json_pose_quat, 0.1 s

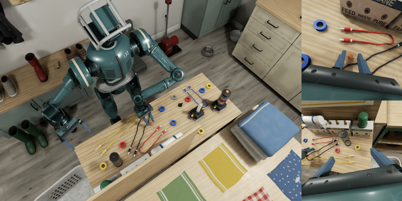R 365 -395 268, 61 21 -76, 32 -95 0, 110. L 417 24 40, 64 4 -77, 7 -100 0, 35. Base. Camera 862 -261 1264, -42 27 -87, 57 82 -1
{"right": {"position": [0.365, -0.395, 0.268], "rotation": [0.056, -0.926, -0.154, -0.340], "gripper": 0.110}, "left": {"position": [0.417, 0.024, 0.040], "rotation": [0.012, -0.939, -0.031, -0.341], "gripper": 0.035}, "base": [0.000, 0.000, 0.000]}

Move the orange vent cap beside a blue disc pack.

{"left": {"position": [0.417, 0.024, 0.023], "rotation": [0.012, -0.940, -0.031, -0.341]}}
